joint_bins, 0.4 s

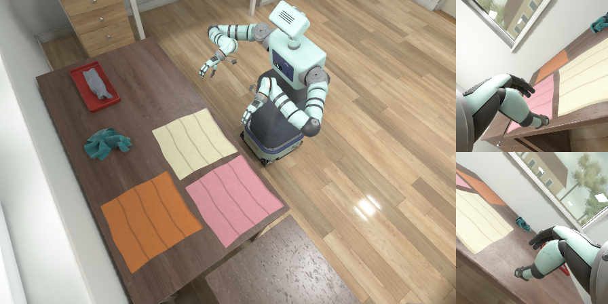R joints 68 65 -31 135 69 -109 104, 553 -172 952, 42 6 -91, 91 1 42, 52, tips 13 7 105, 18 72 105, 3 72 105. L joints 88 65 -55 134 93 -147 156, 549 195 952, 40 13 -91, -82 -39 -42, 52, tips 13 -7 104, 18 -71 105, 3 -72 105. Torso joints 122. Base. Camera 1093 750 1965, -31 -39 -87, -83 56 5

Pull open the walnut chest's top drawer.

128 128 128 128 128 129 127 166 128 128 128 128 128 128 128 128 128 128 127 128 127 128 128 128 165 128 128 128 128 128 128 128 128 128 128 116 232 127
